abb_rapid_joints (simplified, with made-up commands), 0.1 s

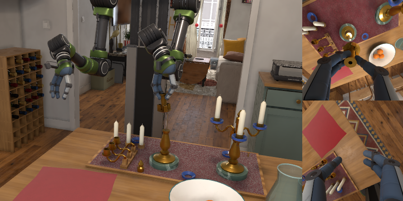R joints 13 3 118 40 -86 114, 542 -251 254, 34 -2 -94, -52 -83 -17, 51, tips 0 -35 145, 12 33 146, -12 33 146. L joints -12 23 104 -44 -102 -128, 592 200 314, 10 8 -99, 51 85 12, 8, tips 0 11 144, 12 -12 146, -12 -16 146. Torso joints 679. Base. Camera 1687 325 632, -94 -15 -30, -18 98 6
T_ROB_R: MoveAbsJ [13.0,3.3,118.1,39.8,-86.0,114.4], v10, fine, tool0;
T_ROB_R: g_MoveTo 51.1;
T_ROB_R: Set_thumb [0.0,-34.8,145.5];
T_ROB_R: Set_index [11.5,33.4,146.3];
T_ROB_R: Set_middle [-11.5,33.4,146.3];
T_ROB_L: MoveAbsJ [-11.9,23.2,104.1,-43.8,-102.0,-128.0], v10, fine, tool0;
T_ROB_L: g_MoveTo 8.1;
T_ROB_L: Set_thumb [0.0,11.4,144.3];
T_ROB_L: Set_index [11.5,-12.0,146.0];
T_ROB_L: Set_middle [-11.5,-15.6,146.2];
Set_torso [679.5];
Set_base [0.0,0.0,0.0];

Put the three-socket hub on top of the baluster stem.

T_ROB_R: g_MoveTo 51.0;
T_ROB_R: Set_thumb [0.0,-34.6,145.0];
T_ROB_R: Set_index [11.5,32.9,146.4];
T_ROB_R: Set_middle [-11.5,32.9,146.4];
T_ROB_L: MoveAbsJ [-11.0,22.8,105.2,-42.4,-103.1,-128.7], v60, fine, tool0;
T_ROB_L: g_MoveTo 0.0;
T_ROB_L: Set_thumb [0.0,-6.3,136.2];
T_ROB_L: Set_index [11.5,2.8,139.9];
T_ROB_L: Set_middle [-11.5,2.2,138.4];
